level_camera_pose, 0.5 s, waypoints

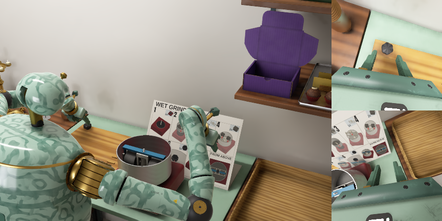R 145 844 1242, 33 82 46, 81 0 -59, 36. L -440 1059 1803, 22 84 50, 91 0 -41, 54. Base. Camera 1133, -1 49 87, 100 2 0
R536711561533582546581500441036 L390765701522584550591500459054 B500500500

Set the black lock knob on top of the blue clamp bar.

L393776708521584550592500461054
